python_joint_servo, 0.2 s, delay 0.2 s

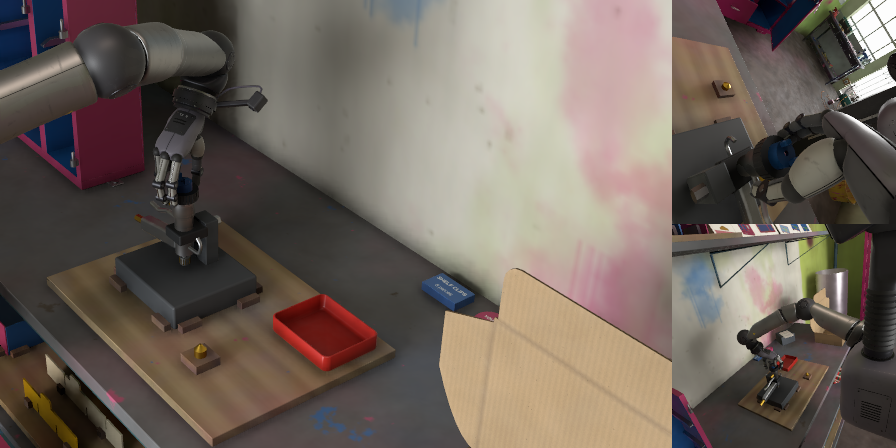R joints 112 17 46 66 133 104 11, 491 -136 188, 0 0 -100, -93 -38 0, 55, tips 13 5 105, 20 73 105, 6 73 105, -9 34 55. Torso joints 825. Base. Camera -291 -1358 1003, 57 64 -51, 76 -64 4
arm.servo_j([1.947, 0.300, 0.808, 1.160, 2.328, 1.818, 0.194])
arm.gripper.move(0.055)
arm.move_thumb(0.013, 0.005, 0.105)
arm.move_index(0.020, 0.073, 0.105)
arm.move_middle(0.006, 0.073, 0.105)
arm.move_ring(-0.009, 0.034, 0.055)
torso.move(0.825)
base.move(0.000, 0.000, 0.000)

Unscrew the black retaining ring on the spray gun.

arm.servo_j([1.932, 0.517, 0.839, 1.175, 2.647, 1.587, 0.967])
